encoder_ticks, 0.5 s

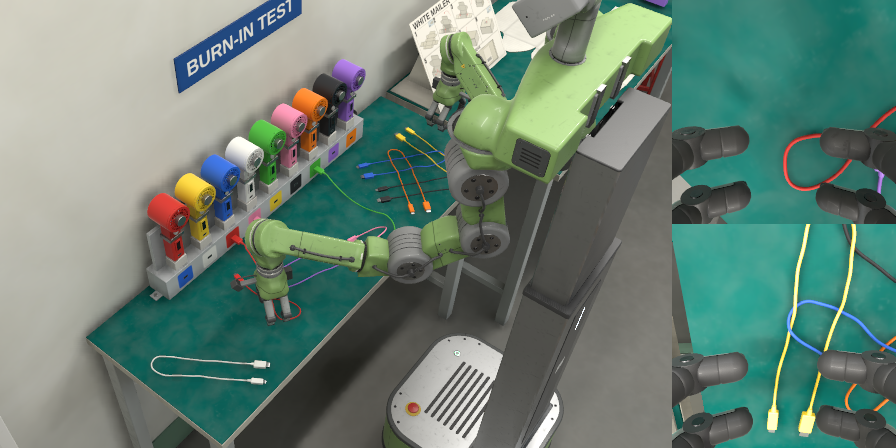R joints 23 -24 73 62 123 144 11, 430 -343 110, 0 0 -100, 1 100 0, 37, tips 18 -27 130, 18 26 130, -18 26 130, -18 -27 130. L joints 38 -14 58 61 130 135 -122, 403 442 61, -1 -2 -100, 83 -56 0, 38, tips 19 27 131, 18 -27 131, -18 -27 131, -18 27 131. Torso joints 739. Base. Camera -351 1248 1531, 40 -55 -73, -79 -61 3
2307,1772,2874,2759,3450,3685,2171,37,18,-27,130,18,26,130,-18,26,130,-18,-27,130,2476,1892,2709,2743,3530,3584,658,38,19,27,131,18,-27,131,-18,-27,131,-18,27,131,739,0,0,2048

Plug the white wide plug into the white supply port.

2307,1772,2874,2759,3449,3685,2171,38,18,-27,130,18,27,131,-18,27,131,-18,-27,130,2635,2035,2659,2607,3614,3458,327,38,19,27,130,18,-28,131,-18,-28,131,-18,28,131,739,0,0,2048
